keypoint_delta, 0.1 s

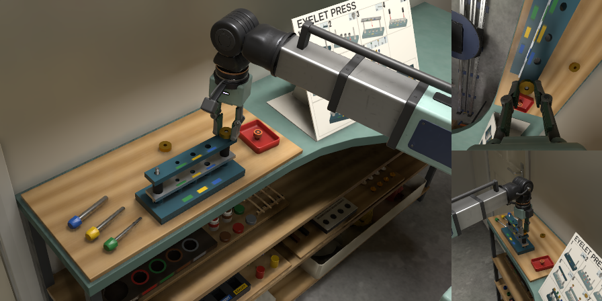R 50 708 874, 0 100 0, -92 0 40, 27. Camera 842, 5 66 75, 100 -7 0

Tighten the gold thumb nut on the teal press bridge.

R499500500478500486524500514
